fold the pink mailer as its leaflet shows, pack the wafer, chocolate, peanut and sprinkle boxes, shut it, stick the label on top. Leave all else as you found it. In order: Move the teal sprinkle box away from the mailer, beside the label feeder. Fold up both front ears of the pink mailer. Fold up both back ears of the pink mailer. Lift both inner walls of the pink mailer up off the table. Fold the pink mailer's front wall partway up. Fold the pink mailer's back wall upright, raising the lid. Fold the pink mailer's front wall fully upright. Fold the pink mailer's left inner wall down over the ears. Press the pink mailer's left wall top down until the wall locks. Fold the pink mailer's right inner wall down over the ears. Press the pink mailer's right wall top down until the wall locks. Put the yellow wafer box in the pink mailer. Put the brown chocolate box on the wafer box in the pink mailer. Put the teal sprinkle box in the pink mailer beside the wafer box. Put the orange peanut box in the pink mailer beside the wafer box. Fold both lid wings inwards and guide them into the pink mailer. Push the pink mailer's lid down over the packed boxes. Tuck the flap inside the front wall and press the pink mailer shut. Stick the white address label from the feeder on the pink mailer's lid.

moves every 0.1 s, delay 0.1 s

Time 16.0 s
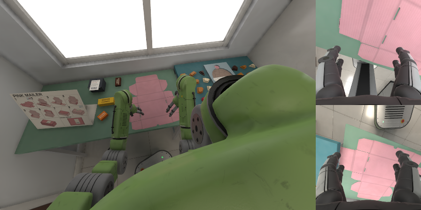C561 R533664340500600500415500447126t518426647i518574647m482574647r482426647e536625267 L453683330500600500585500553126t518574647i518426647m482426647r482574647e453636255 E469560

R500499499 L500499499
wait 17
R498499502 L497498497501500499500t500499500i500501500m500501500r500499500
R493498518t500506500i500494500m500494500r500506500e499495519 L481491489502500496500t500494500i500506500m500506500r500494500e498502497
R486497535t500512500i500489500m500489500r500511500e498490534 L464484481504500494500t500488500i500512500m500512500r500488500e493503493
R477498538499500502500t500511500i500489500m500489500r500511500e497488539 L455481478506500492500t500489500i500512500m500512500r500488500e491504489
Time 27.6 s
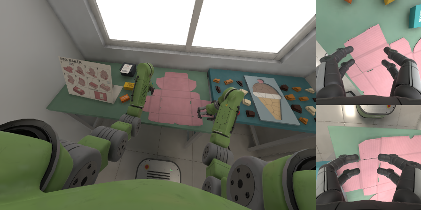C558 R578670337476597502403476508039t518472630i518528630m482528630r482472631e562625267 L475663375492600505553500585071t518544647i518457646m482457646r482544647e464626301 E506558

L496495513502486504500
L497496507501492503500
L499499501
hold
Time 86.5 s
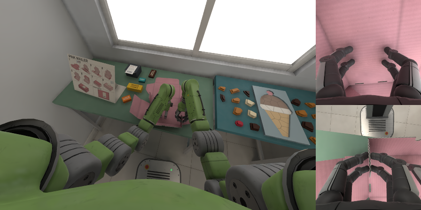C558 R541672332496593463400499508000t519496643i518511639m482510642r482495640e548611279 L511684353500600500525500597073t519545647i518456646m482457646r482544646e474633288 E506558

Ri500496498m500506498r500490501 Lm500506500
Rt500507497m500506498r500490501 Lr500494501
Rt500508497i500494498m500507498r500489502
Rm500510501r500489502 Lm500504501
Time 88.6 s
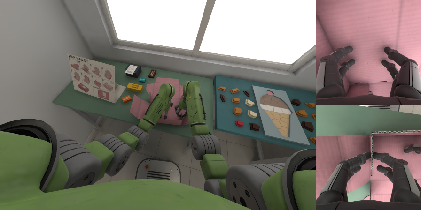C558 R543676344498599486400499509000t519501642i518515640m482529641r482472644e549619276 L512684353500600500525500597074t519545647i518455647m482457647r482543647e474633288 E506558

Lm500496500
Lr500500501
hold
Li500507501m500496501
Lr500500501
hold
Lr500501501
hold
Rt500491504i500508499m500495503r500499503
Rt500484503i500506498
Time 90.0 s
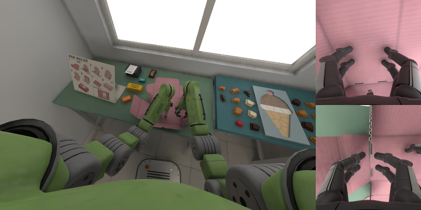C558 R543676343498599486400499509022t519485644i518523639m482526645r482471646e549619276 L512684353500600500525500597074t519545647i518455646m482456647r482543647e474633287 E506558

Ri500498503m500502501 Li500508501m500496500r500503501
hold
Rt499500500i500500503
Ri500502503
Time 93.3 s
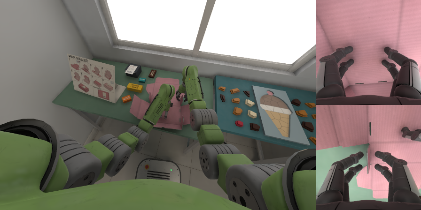C558 R546673378500600497400500509019t518485646i518520646m482520646r482480646e549609303 L512684353500600500525500597073t519545647i518456646m482454646r482544646e474633287 E506558

Rt500517494i500486494m500486495r500513495
Ri500487495m500487496r500512496 Lm500497500r500509501
Rt501515493i500486493m500486493r500512495 Lm500498500
Rt501518492r500511496
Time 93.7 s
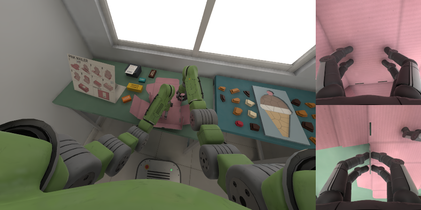C558 R546673378500600497400500509000t518497643i518511643m482511643r482495640e549609303 L512684353500600500525500597073t519545647i518456646m482453646r482544646e474633287 E506558

Rr500511496 Lm500499501
Rt501519490i500486493r500511495 Lm500500501
Rt500521487r500512493
Rt500522484r500513492
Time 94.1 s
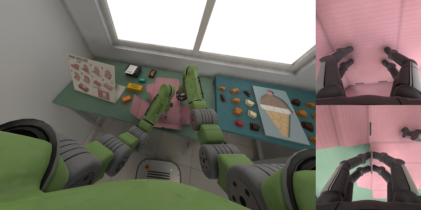C558 R546673378500600497400500508000t519501643i518514643m482514643r482500639e549609303 L512684353500600500525500597072t519545647i518456646m482454647r482544646e474633287 E506558

Li500508502m500501501
R500500499503501500500
R499498495507501499500
R499497492511501499500 Li500507501m500502500
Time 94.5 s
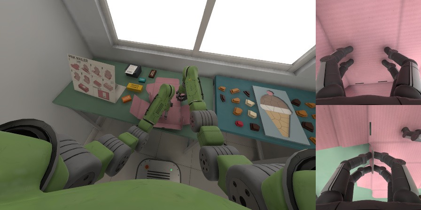C558 R546673377500600500400500508000t519503642i518516644m482516644r482502639e549610302 L512684353500600499525500597072t519545647i518456647m482454647r482544646e474633287 E506558

R499497491512501499500
R499498490512501498500 Lm500503500
R499499490512500498500
R499499490512500499500 Lm500503500
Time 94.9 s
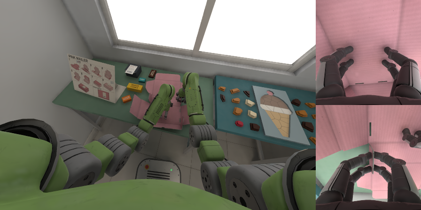C558 R545671374502598519400501509000t519503642i518516644m482516644r482502638e549619288 L512684353500600500525500597072t519545647i518456647m482454647r482544646e474633287 E506558

R499499490512501499500 Lm500504500
R499500490512501499500
R499501490512501499500 Lm500504500
R498501489511500499500 Li500506501m500504500
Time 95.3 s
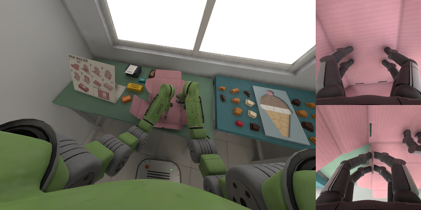C558 R545670370503593537400500509000t519503642i518516644m482516644r482502638e549627274 L512684353500600500525500597072t519545647i518456646m482454647r482544646e474633287 E506558

R499502489511500499500 Lm500504500
R499503489512501499500 Lm500504500
R499503489512501499500
R498503491509500499500
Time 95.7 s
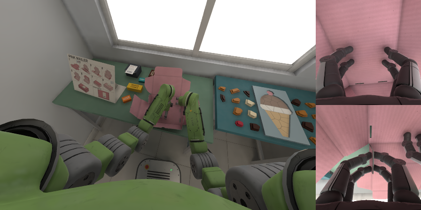C558 R545670367505584553400500509000t518503642i518516644m482516644r482502638e550632260 L512684353500600500525500597072t519545647i518456646m482455646r482544646e474633287 E506558

hold
Li500505502
Rt500504495r500506496 Lm500504501
Rt500504494r500509493
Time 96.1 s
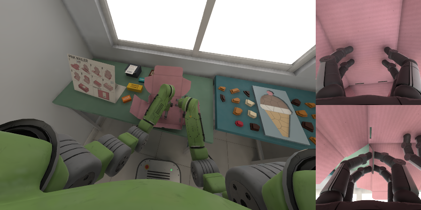C558 R544670366505581559400501508000t518503642i518516644m482515643r482502638e550634254 L512684353500600500525500597072t519545647i518456646m482456646r482544646e474633287 E506558

Rt500505492r500511492
Rt500510491
Rt500513491
hold
Li500504501
hold
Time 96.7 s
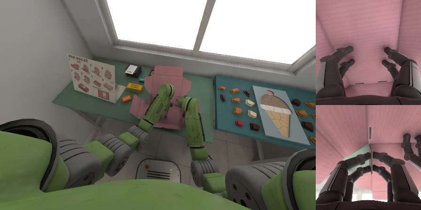C558 R544671365505581559400500509000t518501640i518514644m482514643r482500639e550634254 L512684353500600500525500597072t519545647i518456647m482456647r482544646e474633287 E506558

hold
Rt500487501i500507499r500510495
Rt500491497i500506498r500512493 Lm500503500
Rt500491497i500507498
Rt500486500i500508499r500513491
Rt500486504i500511501
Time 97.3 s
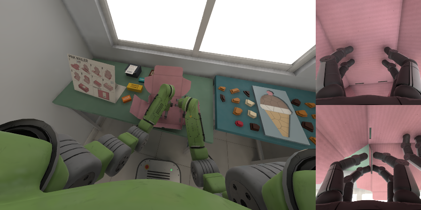C558 R544670365505581558400500509013t518491637i518520642m482513643r482500639e550634254 L512684353500600500525500597072t519545647i518456646m482456647r482545646e474633288 E506558

Li500503502
Rt500496503
hold
hold
R500501495495500501500 Li500502501
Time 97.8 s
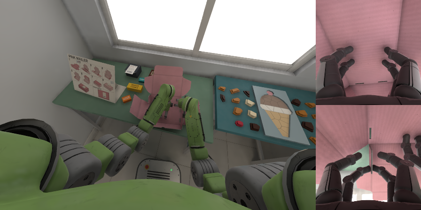C558 R544670365505581558400500509035t518478642i518529643m482514643r482500639e550634254 L512684353500600500525500597072t519545647i518456647m482456647r482545646e474633287 E506558

R499500490490500501500
R499500488488500501500
R499501488488500501500 Li500502502
R500502488488500501500 Lm500502501
